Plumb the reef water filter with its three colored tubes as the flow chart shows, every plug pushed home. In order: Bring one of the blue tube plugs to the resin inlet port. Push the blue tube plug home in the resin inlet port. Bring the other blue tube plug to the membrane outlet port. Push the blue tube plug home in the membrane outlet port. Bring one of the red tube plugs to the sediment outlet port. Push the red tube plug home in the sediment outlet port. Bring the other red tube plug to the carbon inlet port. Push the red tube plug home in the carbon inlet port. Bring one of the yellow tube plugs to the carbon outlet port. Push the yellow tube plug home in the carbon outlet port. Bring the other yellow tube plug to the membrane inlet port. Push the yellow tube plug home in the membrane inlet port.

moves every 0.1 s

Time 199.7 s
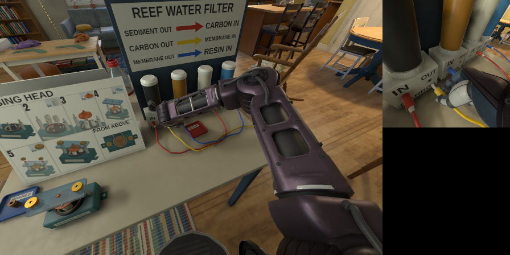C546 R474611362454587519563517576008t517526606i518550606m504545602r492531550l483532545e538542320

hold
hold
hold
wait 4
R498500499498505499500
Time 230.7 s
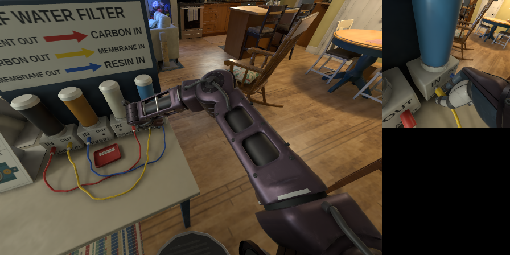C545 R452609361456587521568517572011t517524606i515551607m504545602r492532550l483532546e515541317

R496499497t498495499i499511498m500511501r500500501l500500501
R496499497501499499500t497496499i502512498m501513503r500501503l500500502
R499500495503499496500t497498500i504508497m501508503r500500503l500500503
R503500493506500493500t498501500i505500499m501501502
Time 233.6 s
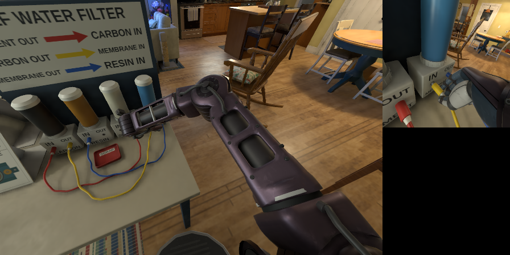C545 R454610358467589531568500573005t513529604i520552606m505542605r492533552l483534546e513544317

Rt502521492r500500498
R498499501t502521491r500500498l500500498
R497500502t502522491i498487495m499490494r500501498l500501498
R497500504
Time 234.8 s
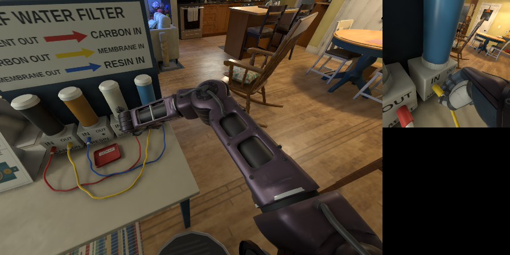C545 R452610361467589531568500573004t513528604i519550605m506539604r492535547l482535542e512547318

R494500506
hold
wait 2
R496500504t502521492i499492497m499496497r500500501l500500501
R497500502t501507498i500502500m500508501r500499503l501499503e500493499
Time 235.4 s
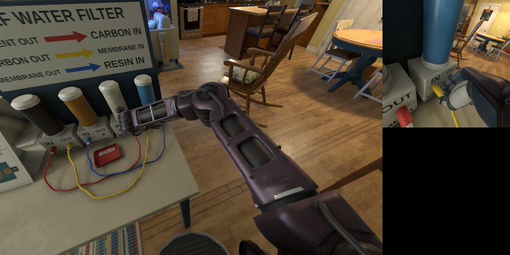C545 R452610361467589531568500573004t513527604i520549605m506538603r491536547l482535543e512548318

R499500500t500490500i501514501m500523502r501498507l501498506e500490499
R500499498t500484500i501517500m500527502r500499504l501498506e501492500
R502500498t500481500i500517500m499525501e499494500
R502500497t500489500i500508500m499513500r500500502l500499502e499493499
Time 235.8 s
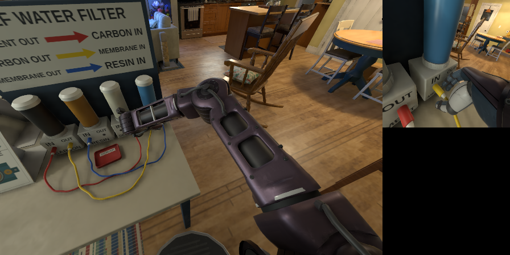C545 R453611360467589531568500573038t513515605i520566605m506564605r491534552l482533549e513546317

R501499497t500496500m499504500l500500501
R501497497i500499500l500500501
R502490495t500501500r500500502e502488499
R502480493e500475496
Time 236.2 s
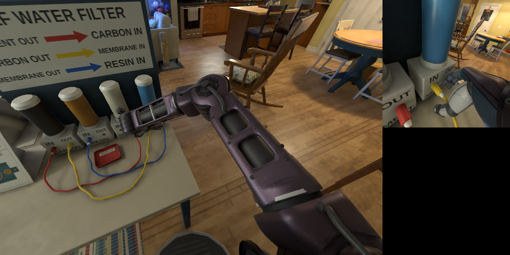C545 R454609359466589531568500573045t513511605i520568605m505568605r492534554l482533550e513542317

R504471487e501463493
R507467481e503456490
R510466473e504453487
R513467467e505454484
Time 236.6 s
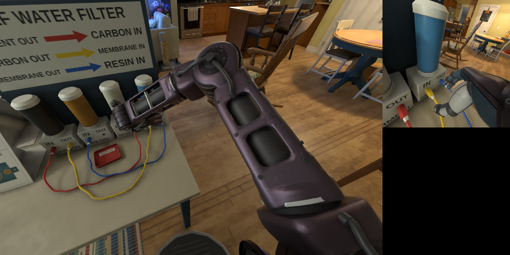C545 R457596352466589531568500574044t513511604i520568605m505568605r492534555l482533550e514526313

R515468462e507454480
R515469461e507456478
R514471463e505458474
R513474467e506464475
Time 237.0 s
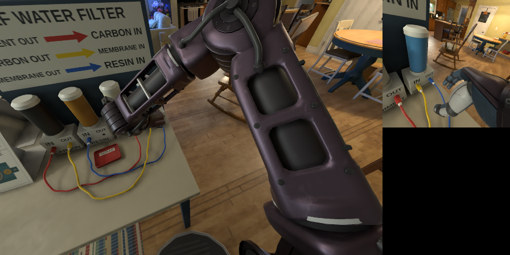C545 R463584337466589531568500573044t513511604i520568605m505568605r492534555l482533550e516507304

R510480475e507475482
R506486483
R503493491
hold
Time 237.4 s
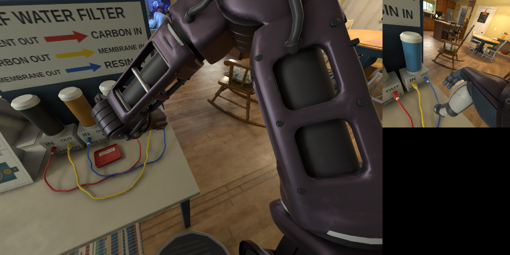C545 R466577329466589531568500573044t513511604i520568605m505568605r492534555l482533550e518500299

hold
hold
hold
hold
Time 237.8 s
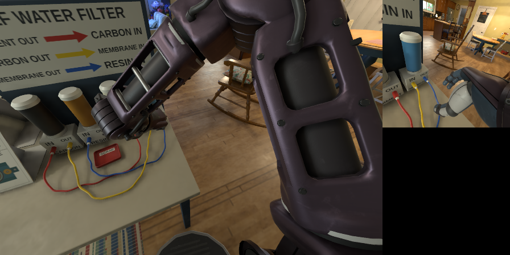C545 R466577329466589531568500573044t513511604i520568605m505568605r492534555l482533550e519500299

hold
hold
hold
hold
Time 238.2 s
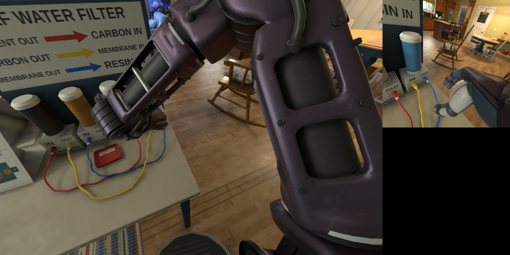C545 R466577329466589531568500573044t513511604i520568605m505568605r492534555l482533550e519500299

done
